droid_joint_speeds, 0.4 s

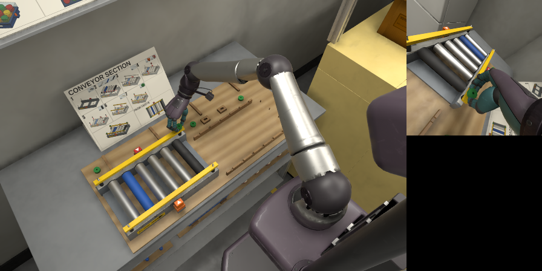R joints 21 76 37 56 2 65 -108, 636 72 140, -1 4 -100, -18 98 4, 19, tips 14 31 124, 24 65 125, 7 64 124, -10 43 56, -22 41 51. Torso joints 878. Base. Camera 8 420 1130, 44 -33 -83, -61 -79 -1

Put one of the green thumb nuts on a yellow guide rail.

[0.00, 0.00, 0.00, 0.00, 0.00, 0.00, 0.00, 0.71, -0.005, -0.061, 0.015, 0.005, 0.044, 0.008, 0.001, 0.037, 0.008, 0.000, 0.000, 0.000, 0.000, 0.000, 0.000, 0.000, 0.000, 0.000, 0.000]
